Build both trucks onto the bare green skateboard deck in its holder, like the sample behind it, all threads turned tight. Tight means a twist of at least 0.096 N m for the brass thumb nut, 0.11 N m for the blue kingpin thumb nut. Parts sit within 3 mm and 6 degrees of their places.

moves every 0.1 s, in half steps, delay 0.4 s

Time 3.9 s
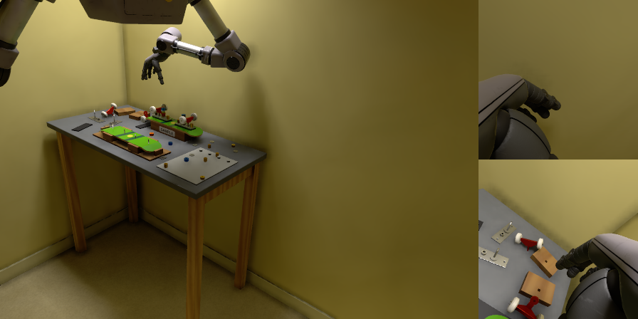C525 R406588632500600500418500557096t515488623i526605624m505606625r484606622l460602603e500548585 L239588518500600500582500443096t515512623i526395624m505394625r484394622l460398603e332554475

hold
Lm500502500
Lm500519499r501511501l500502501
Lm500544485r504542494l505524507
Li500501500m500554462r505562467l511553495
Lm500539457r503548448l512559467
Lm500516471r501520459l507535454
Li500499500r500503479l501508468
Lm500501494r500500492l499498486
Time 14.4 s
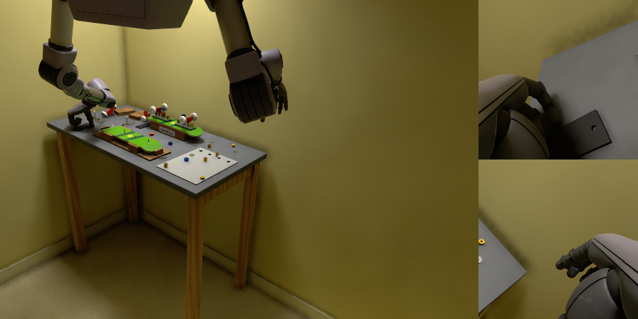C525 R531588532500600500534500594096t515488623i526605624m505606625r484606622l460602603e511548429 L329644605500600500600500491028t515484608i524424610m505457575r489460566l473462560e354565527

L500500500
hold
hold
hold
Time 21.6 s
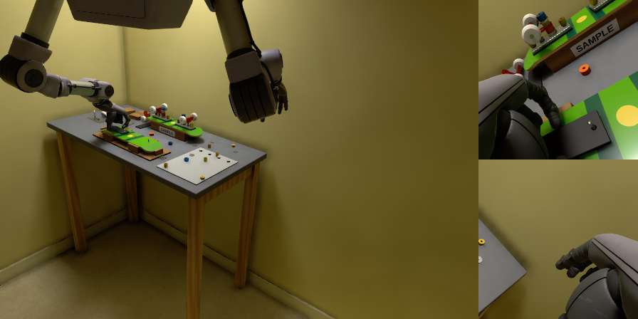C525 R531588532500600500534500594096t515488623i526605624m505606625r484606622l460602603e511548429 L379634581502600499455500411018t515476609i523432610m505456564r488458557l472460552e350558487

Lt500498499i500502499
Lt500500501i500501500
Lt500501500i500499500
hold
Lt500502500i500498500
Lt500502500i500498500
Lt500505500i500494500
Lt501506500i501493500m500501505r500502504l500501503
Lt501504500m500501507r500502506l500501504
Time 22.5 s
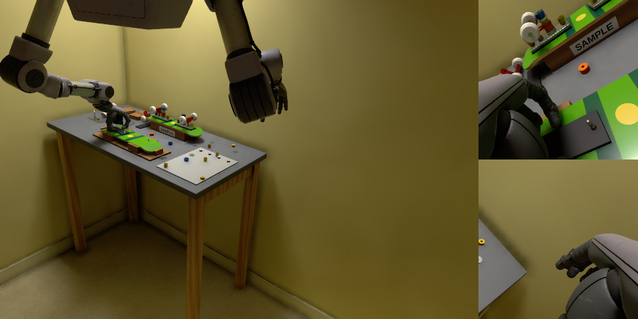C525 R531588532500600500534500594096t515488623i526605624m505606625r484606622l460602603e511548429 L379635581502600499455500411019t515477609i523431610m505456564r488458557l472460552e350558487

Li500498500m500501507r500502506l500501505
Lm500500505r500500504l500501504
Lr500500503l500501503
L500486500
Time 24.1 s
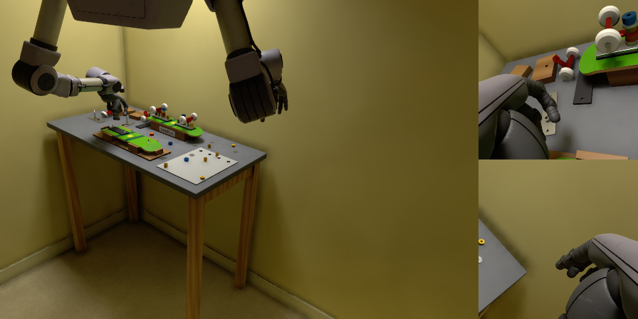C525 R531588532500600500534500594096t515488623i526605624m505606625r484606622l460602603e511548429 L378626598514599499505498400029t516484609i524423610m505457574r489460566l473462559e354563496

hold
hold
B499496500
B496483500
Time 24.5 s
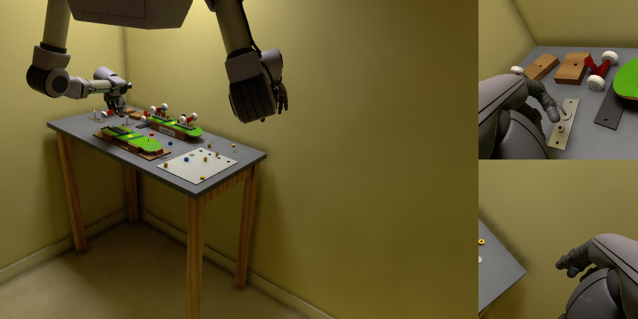C525 R532588532500600500534500594096t515488623i526605624m505606625r484606622l460602603e511548429 L377626607520598504532497405029t516484609i524423610m505457574r489460566l473462559e358565502

B493468500
B490457500
B490457500
B492467500
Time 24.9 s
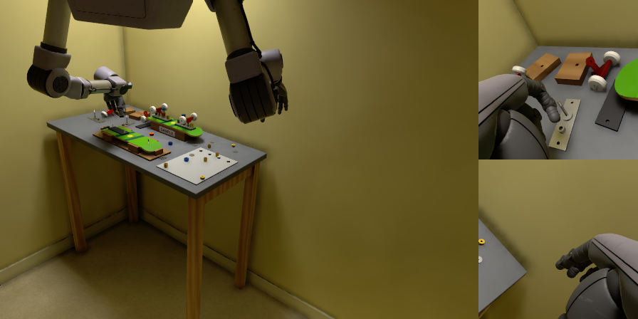C525 R532588531500600500534500594096t515488623i526605624m505606625r484606622l460602603e511548428 L377626606519598504532497405029t516484609i524423610m505457574r489460566l473462559e359565502

B496484500
hold
hold
hold
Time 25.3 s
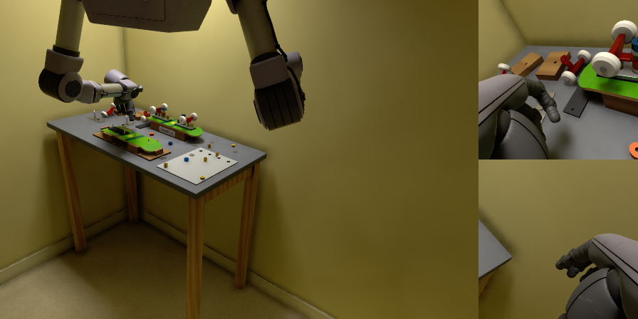C525 R547588522500600500534500594096t515488623i526605624m505606625r484606622l460602603e524548420 L392626597520598504532497405029t516484609i524423610m505457574r489460566l473462559e372565494

hold
hold
L499480508500492498500
L498462518502482496500
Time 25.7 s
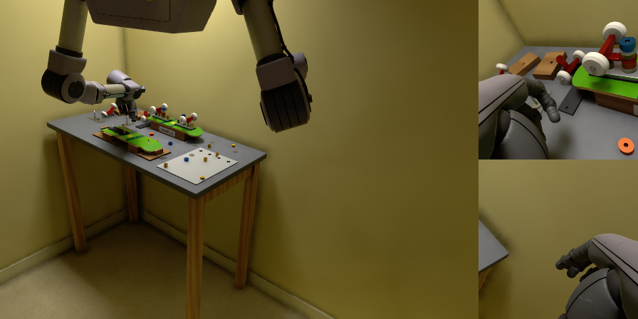C525 R548588521500600500534500594096t515488623i526605624m505606625r484606622l460602603e527548418 L393626596519598504532497405029t516484609i524423610m505457574r489460566l473462559e375565491

L495450537503466494500
L492452549503456490500
L493450557505450489500
L491450557505446489500
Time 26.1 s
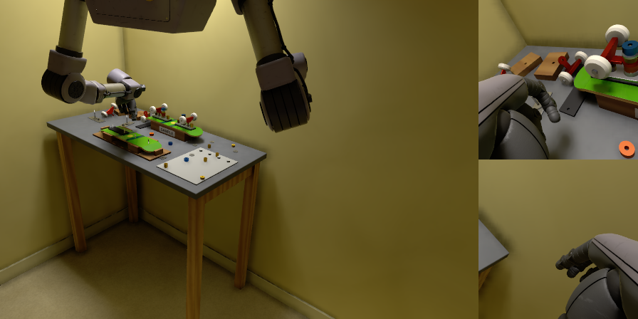C525 R548588521500600500534500594096t515488623i526605624m505606625r484606622l460602603e527548418 L393622597521598505537497407029t516484609i524423610m505457574r489460566l473462559e375565492

L493452555505446489500
L493454555507448491500
L495470553507450493500
L496494547507454493500
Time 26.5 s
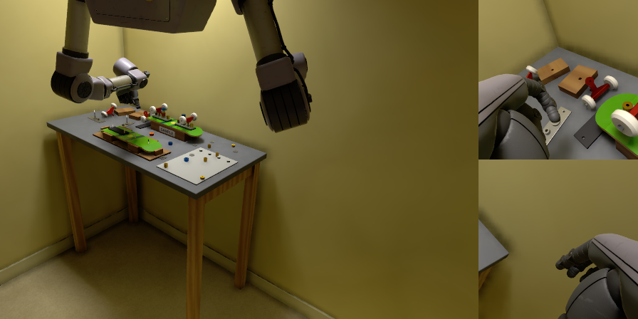C525 R548588521500600500534500594096t515488623i526605624m505606625r484606622l460602603e527548418 L392612608524596516566496425029t516484609i524423610m505457574r489460566l473462559e379567501

L499540530506472495500
L499582510502490500500
L500608498
L500606498
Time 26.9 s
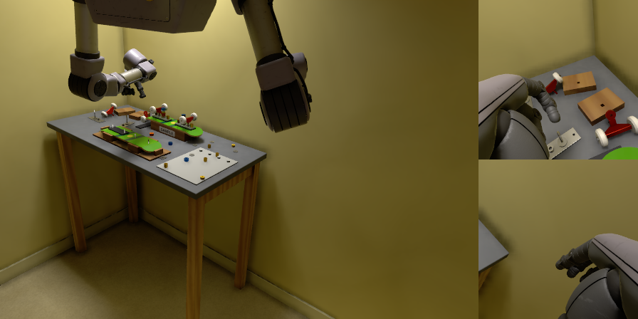C525 R548588521500600500534500594096t515488623i526605624m505606625r484606622l460602603e527548418 L391606618523593528586494449029t516484609i524423610m505457574r489460566l473462559e385568510

L500588500
L500566498
L500536498
L500514498
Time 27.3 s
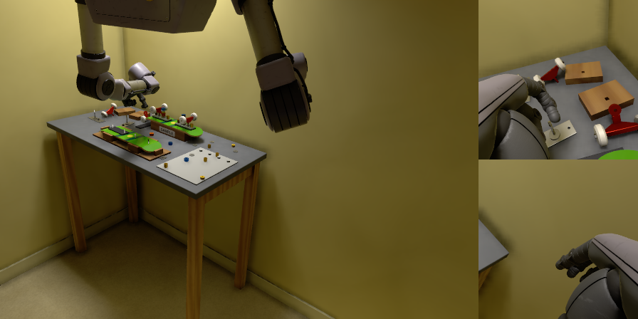C525 R548588521500600500534500594096t515488623i526605624m505606625r484606622l460602603e527548418 L390622621521593531590494456029t516484609i524423610m505457574r489460566l473462559e389568514

hold
L500500500
L500504500
L500520502494500505500
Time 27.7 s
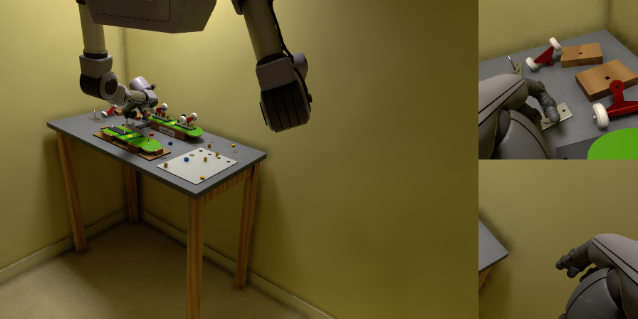C525 R548588521500600500534500594096t515488623i526605624m505606625r484606622l460602603e527548418 L390633621521593531589494456029t516484609i524423610m505457574r489460566l473462559e391568516

L502536504489500507500
L504542504490500505500
L502538502
L498530500
L500524500
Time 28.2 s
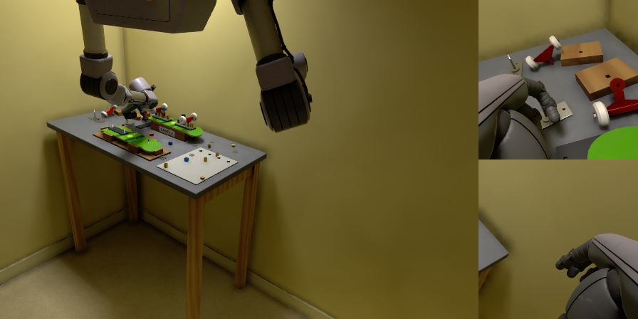C525 R548588521500600500534500594096t515488623i526605624m505606625r484606622l460602603e527548418 L390636621519594529590495456029t516484609i524423610m505457574r489460566l473462559e392568519

L500512500
hold
hold
Lt500496500i500502500
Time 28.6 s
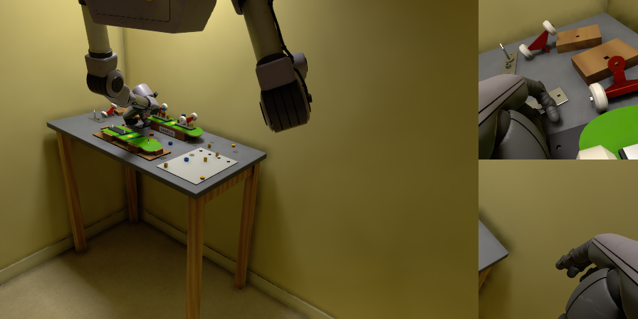C525 R548588521500600500534500594096t515488623i526605624m505606625r484606622l460602603e527548418 L391643621518595526590495456029t516484609i524423610m505457574r489460566l473462559e394568522

Lt500493500i500505500
Li500505500
Li500505500
Li500505500
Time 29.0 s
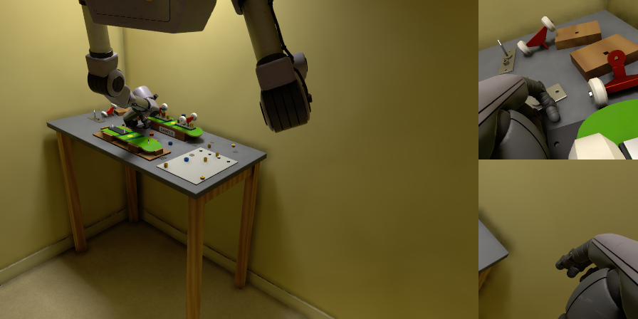C525 R548588521500600500534500594096t515488623i526605624m505606625r484606622l460602603e527548418 L391644621518595526590495456029t516484609i524423610m505457574r489460566l473462559e394567522

Lt500499500i500505500
Lt500502500i500501500
L500502500t500499499i500502499m500500499r500500499l500500499
Lt500498499m500500497r500500497l500500497
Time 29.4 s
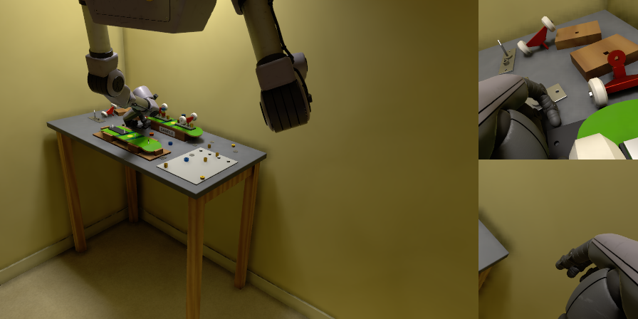C525 R548588521500600500534500594096t515488623i526605624m505606625r484606622l460602603e527548418 L391644621518595526590495456019t516477609i523430610m505457574r489460566l473462559e394567522

L500502500t500496499i500504498
L500502500i500505499m500500497r500500497l500500498
L500504500m500500497r500500497l500500498
Lt500496499m500500497l500500498
L500502500m500500497r500500497l500500498
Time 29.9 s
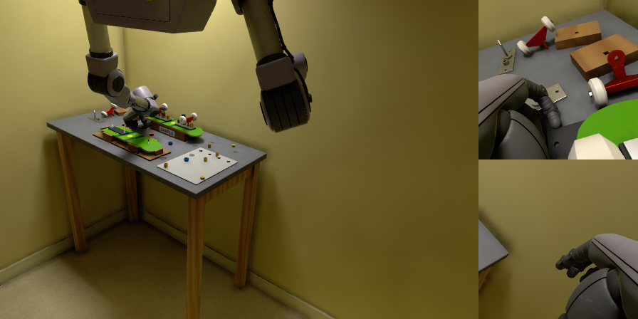C525 R548588521500600500534500594096t515488623i526605624m505606625r484606622l460602603e527548418 L391644621518595526590495456018t516477608i523432609m505457572r489460564l473462557e394567522

Lm500500497r500499498l500499498
Lr500499498
Lm500499498l500499499
hold
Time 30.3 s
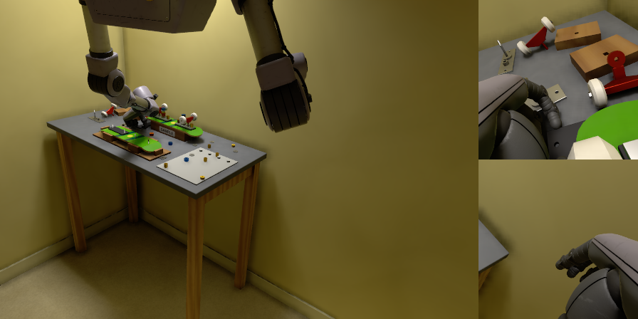C525 R548588521500600500534500594096t515488623i526605624m505606625r484606622l460602603e527548418 L391644621518595526590495456018t515477608i523432610m505457568r489460560l473462554e394567523

hold
L497502492r500499499l500499499
L497500486498498502500
L492500479491498507500
L490500475483500510500
L485500471479500512500t501497499
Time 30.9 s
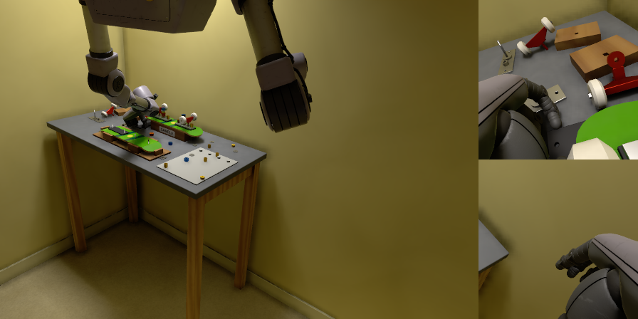C525 R548588521500600500534500594096t515488623i526605624m505606625r484606622l460602603e527548418 L391644621518595526590495456018t515477608i523432610m505456565r488459558l473461553e394567522

L485500469479500514500t501498500i500503499m500500501r500500501l500500501
L487502471483500512500m500500502r500501502l500501502
L490502477487500509500t501498499
L493502487492500505500
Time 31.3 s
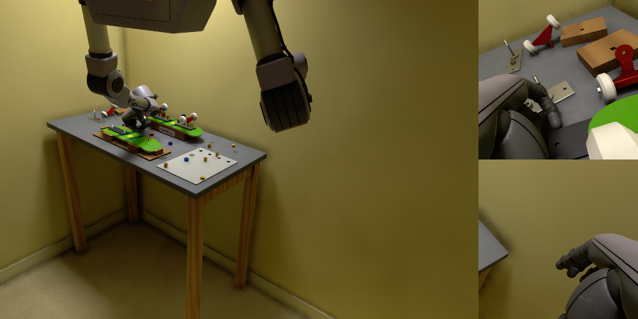C525 R548588521500600500534500594096t515488623i526605624m505606625r484606622l460602603e527548418 L389644618514597521590496457018t515477608i523432610m505456565r488458557l472460552e394568521

L497502494496500502500t500497499i500504499
hold
Li500504498m500500499r500499499l500500499
Li500503499
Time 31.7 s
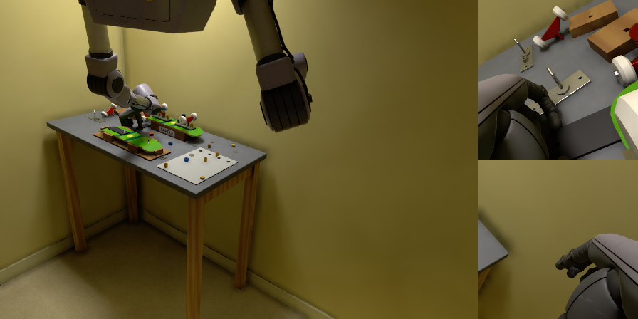C525 R548588521500600500534500594096t515488623i526605624m505606625r484606622l460602603e527548418 L386644611506600508590498457018t516477609i523432610m505456567r488459559l473461554e394568520

Lt500499500i500501500r500501500
Lt500501500i500499500m500500501r500501501l500500501
hold
Lt500502500
Li500498500
Lt500503500i500496500
Lt500506500i501493500m500500502r500500502l500501501
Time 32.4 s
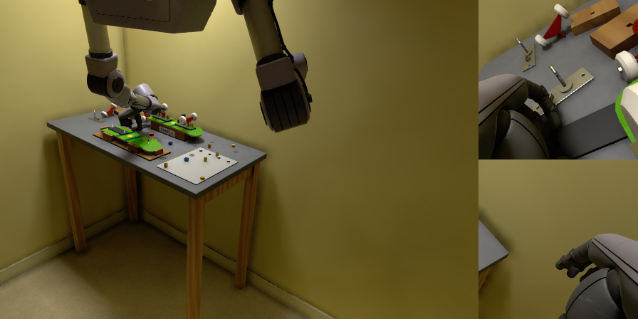C525 R548588521500600500534500594096t515488623i526605624m505606625r484606622l460602603e527548418 L386644611505600507590499457019t516478609i523432609m505456566r488459559l473461553e394568520

Lt500504500m500501504r500501504l500501503
Lm500501505r500501505l500501504
Lm500500504r500501504l500500504
Lm500500503
L500496500l500500501
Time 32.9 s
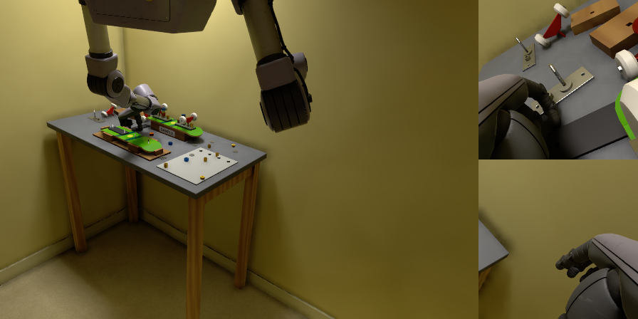C525 R548588521500600500534500594096t515488623i526605624m505606625r484606622l460602603e527548418 L386644611505600507590498457027t515483609i523426610m505456568r488459560l473462555e395568521

L500476502r500500501
L503450506
L510424517504498498500
L517416529506498497500
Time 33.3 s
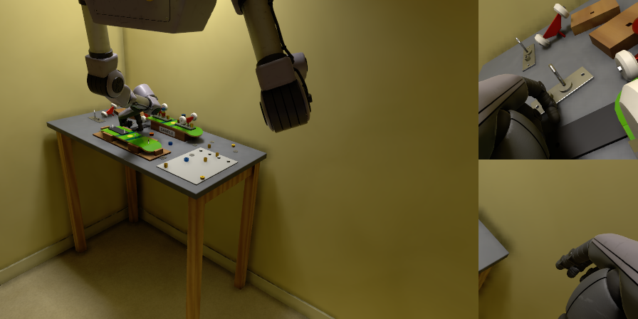C525 R548588521500600500534500594096t515488623i526605624m505606625r484606622l460602603e527548418 L386644611505600507590498457029t515484609i524424610m505456573r489460565l473462559e395568521

L521442532506500497500
L519480528504500498500
L511520515
L505542506
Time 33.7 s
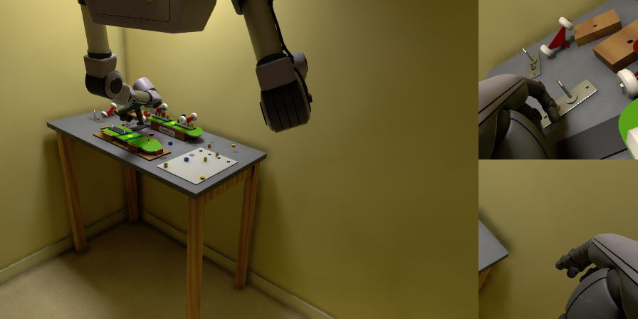C525 R548588521500600500534500594096t515488623i526605624m505606625r484606622l460602603e527548418 L387633613506599509591498458028t515484609i524424610m505457574r489460566l473462559e394568519

L500534498
hold
hold
L500500500
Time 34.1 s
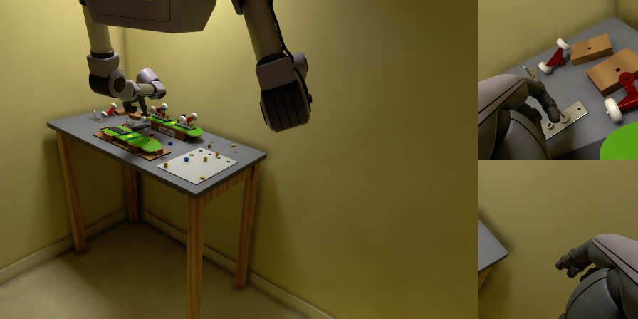C525 R548588521500600500534500594096t515488623i526605624m505606625r484606622l460602603e527548418 L390630618507599511591498458028t515484609i524424610m505457574r489460566l473462559e396567523

L500504500
L500520500
L500536500
L500544500
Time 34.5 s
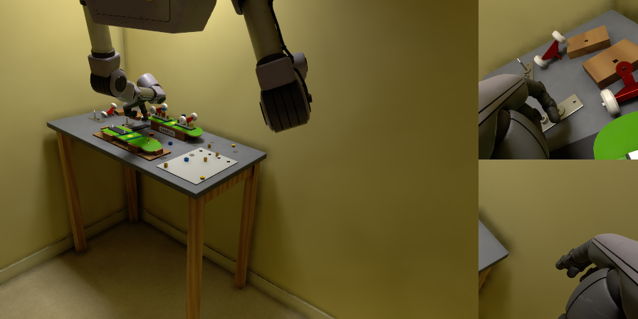C525 R548588521500600500534500594096t515488623i526605624m505606625r484606622l460602603e527548418 L390633618507599511591498458028t515484609i524424610m505457574r489460566l473462559e396567523

L500540502
L500532502
L500522500
L500512498
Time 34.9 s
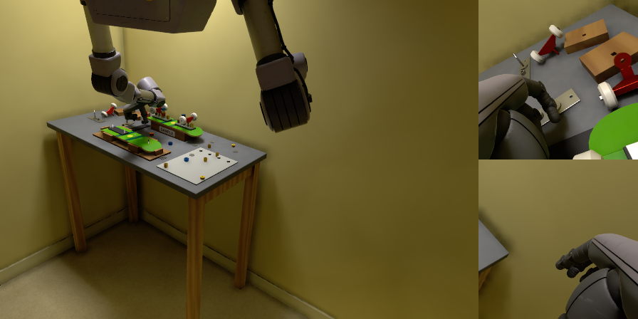C525 R548588521500600500534500594096t515488623i526605624m505606625r484606622l460602603e527548418 L390638618507599511591498458028t515484609i524424610m505457574r489460566l473462559e397567524

hold
hold
L500500500
Lt500496500i500502500
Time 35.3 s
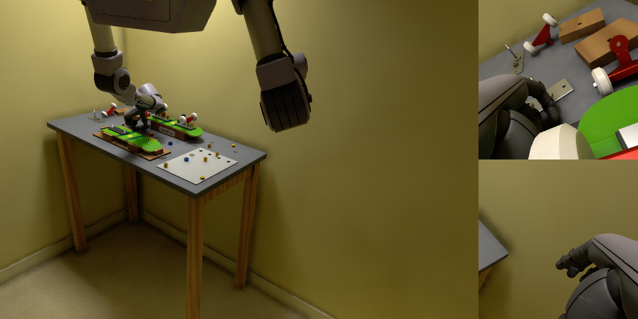C525 R548588521500600500534500594096t515488623i526605624m505606625r484606622l460602603e527548418 L390644618507599511591498458028t515484609i524424610m505457574r489460566l473462559e398566526

Lt500493500i499505500
hold
Li499505500
Lt500498500i499505500
Li500502500
L500502500t500501499i500501499
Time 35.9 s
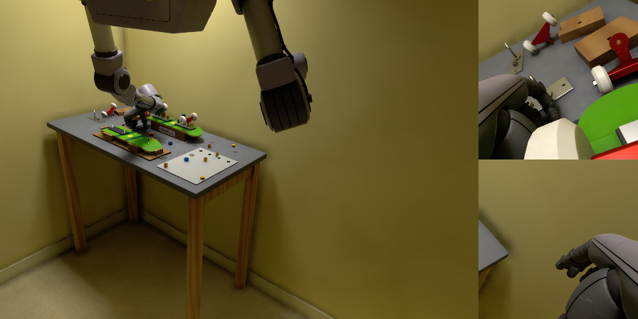C525 R548588521500600500534500594096t515488623i526605624m505606625r484606622l460602603e527548418 L390645618507599511591498458024t515480609i523426610m505457574r489460566l473462559e398566526

Lt501498498i500503498m500500497r500500497l500500498
L500502500
L500502500t501496499i500504499m500500497r500500497l500500497
Lt500497500m500500497r500500497
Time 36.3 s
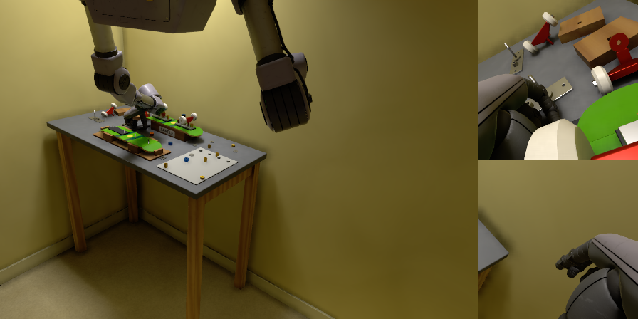C525 R548588521500600500534500594096t515488623i526605624m505606625r484606622l460602603e527548418 L390645618507599511591498458019t515477609i523431610m505457574r489460566l473462559e398566526

L500502500m500500497r500500497l500500498
Lm500500497r500500497l500500498
Lm500500497r500499498l500500498
hold
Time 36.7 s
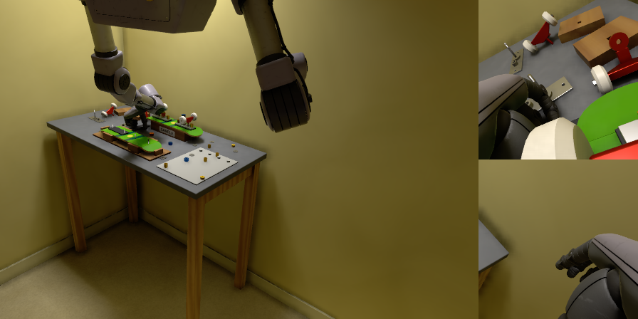C525 R548588521500600500534500594096t515488623i526605624m505606625r484606622l460602603e527548418 L390645618507599511591498458018t516477608i523431609m505457571r489460563l473462557e398566527

Lm500499498r500499499l500499498
hold
Lr500499499l500499499
hold
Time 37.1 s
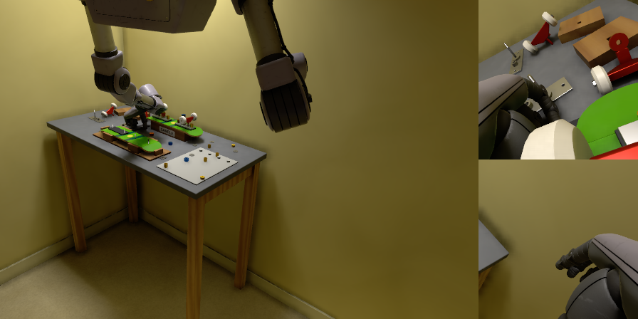C525 R548588521500600500534500594096t515488623i526605624m505606625r484606622l460602603e527548418 L390645618507599512591498458018t515477608i523432609m505456567r489460559l473462554e398566527

L498498498
L491490493
L483482488
L478476482t500496499i500504499l500499500
L478474482
L480474484
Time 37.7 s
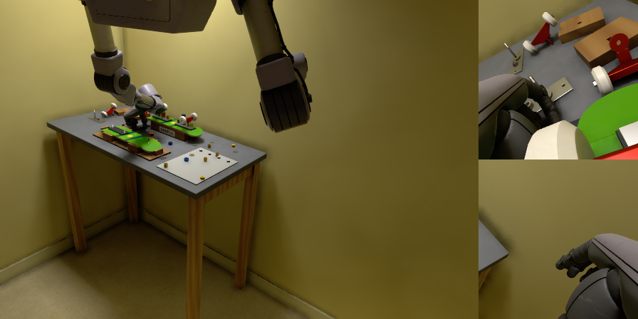C525 R548588521500600500534500594096t515488623i526605624m505606625r484606622l460602603e527548418 L389644618507599512591498458018t515477608i523432609m505455565r488458558l473461552e397567526

L481470486
L490458483500506500500
L502448478500516500500
L518454460500536500500
